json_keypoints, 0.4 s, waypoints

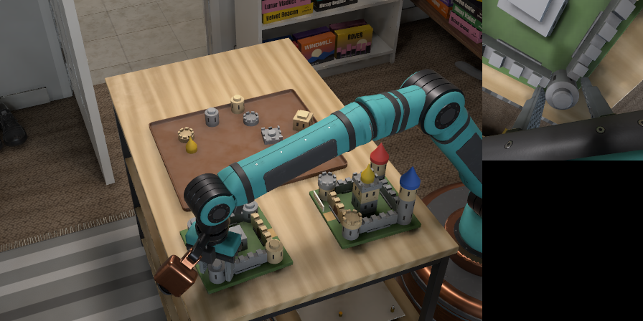R 943 181 37, 0 0 -100, -78 62 0, 52. Camera 1100 1084 1165, -18 -73 -66, -96 27 -4
{"arm": {"points": [943.2, 180.9, 157.2, 971.4, 158.4, 37.2, 914.6, 203.3, 37.3]}}

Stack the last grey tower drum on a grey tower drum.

{"arm": {"points": [937.5, 161.4, 197.2, 966.1, 139.4, 77.2, 909.0, 183.8, 77.3]}}
